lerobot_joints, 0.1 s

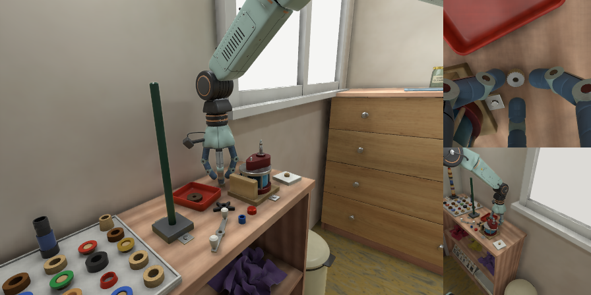R joints 21 44 77 5 50 43, 532 -215 34, -1 0 -100, 39 -92 -1, 27, tips 0 -22 147, 19 11 147, -19 11 147. Torso joints 194. Base. Camera 302 323 289, 37 -89 -28, -93 -37 -5
{"j1.pos": 20.9, "j2.pos": 43.7, "j3.pos": 76.8, "j4.pos": 4.8, "j5.pos": 50.4, "j6.pos": 43.1, "grip.pos": 19, "thumb_x.pos": 0.0, "thumb_y.pos": -21.6, "thumb_z.pos": 146.6, "index_x.pos": 18.6, "index_y.pos": 10.9, "index_z.pos": 146.5, "middle_x.pos": -18.6, "middle_y.pos": 10.8, "middle_z.pos": 146.6, "t1.pos": 193.6, "forward.pos": 0.0, "left.pos": 0.0, "turn_left.pos": 0.0}

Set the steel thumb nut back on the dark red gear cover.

{"j1.pos": 21.0, "j2.pos": 43.8, "j3.pos": 77.0, "j4.pos": 4.8, "j5.pos": 50.1, "j6.pos": 43.0, "grip.pos": 19, "thumb_x.pos": 0.0, "thumb_y.pos": -21.8, "thumb_z.pos": 146.7, "index_x.pos": 18.4, "index_y.pos": 10.3, "index_z.pos": 146.7, "middle_x.pos": -18.3, "middle_y.pos": 10.3, "middle_z.pos": 146.9, "t1.pos": 193.6, "forward.pos": 0.1, "left.pos": -0.1, "turn_left.pos": 0.0}
